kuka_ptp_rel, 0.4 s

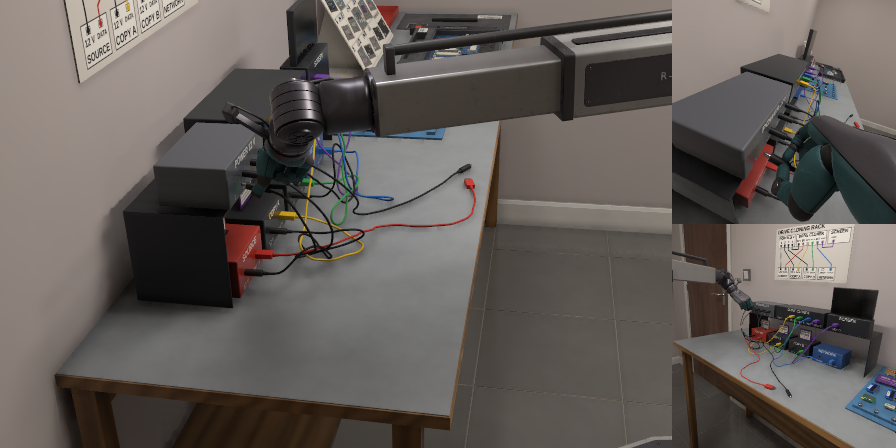R joints -32 87 233 -42 -81 124, 776 290 185, 42 11 -90, 20 -98 -3, 0, tips 17 38 104, 19 57 104, 7 32 70, -8 28 63, -17 31 56. Torso joints 697. Base. Camera 124 1388 777, 38 -80 -46, -91 -41 -4

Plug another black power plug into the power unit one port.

PTP_REL {A1 0.47, A2 0.34, A3 11.1, A4 1.39, A5 -0.49, A6 -3.52}
